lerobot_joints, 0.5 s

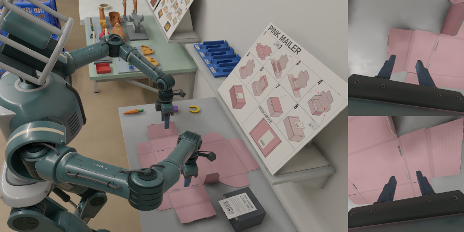R joints 96 38 -110 92 -83 70 -128, 498 -178 81, 0 7 -100, -1 -100 -7, 48. L joints 93 35 -106 90 94 -72 54, 503 148 80, 1 -7 -100, -1 -100 7, 49. Torso joints 378. Base. Camera 215 -849 981, 24 73 -64, 96 -26 6
{"right_j1.pos": 95.6, "right_j2.pos": 38.4, "right_j3.pos": -109.8, "right_j4.pos": 91.7, "right_j5.pos": -83.5, "right_j6.pos": 70.3, "right_j7.pos": -128.2, "right_grip.pos": 43, "left_j1.pos": 92.7, "left_j2.pos": 34.6, "left_j3.pos": -105.6, "left_j4.pos": 89.8, "left_j5.pos": 94.3, "left_j6.pos": -72.1, "left_j7.pos": 53.7, "left_grip.pos": 44, "t1.pos": 378.1, "forward.pos": 0.0, "left.pos": 0.0, "turn_left.pos": 0.0}

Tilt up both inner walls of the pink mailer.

{"right_j1.pos": 94.4, "right_j2.pos": 47.0, "right_j3.pos": -108.6, "right_j4.pos": 87.7, "right_j5.pos": -81.6, "right_j6.pos": 71.3, "right_j7.pos": -143.3, "right_grip.pos": 43, "left_j1.pos": 91.5, "left_j2.pos": 40.5, "left_j3.pos": -105.1, "left_j4.pos": 92.4, "left_j5.pos": 94.2, "left_j6.pos": -70.2, "left_j7.pos": 53.0, "left_grip.pos": 44, "t1.pos": 378.0, "forward.pos": 0.1, "left.pos": 0.0, "turn_left.pos": 0.0}
